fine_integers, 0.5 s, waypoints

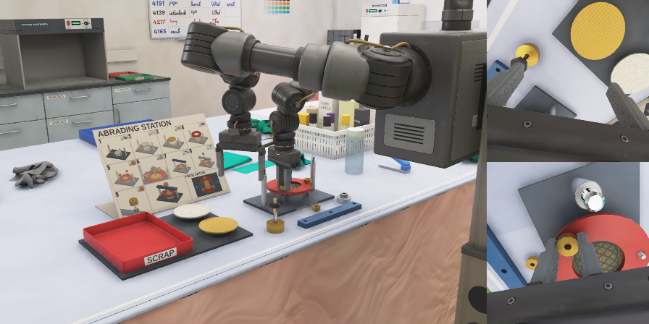R 562 13 77, 0 0 -100, 99 -13 0, 25. L 519 234 172, 0 0 -100, 90 44 0, 110. Base. Camera -500 1137 596, 72 -64 -28, -67 -74 -2
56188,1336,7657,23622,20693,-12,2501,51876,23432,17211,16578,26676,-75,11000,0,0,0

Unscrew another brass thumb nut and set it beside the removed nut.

56224,1316,7656,9630,29902,5,1462,51897,23405,17228,16726,26589,-70,11000,48,0,5
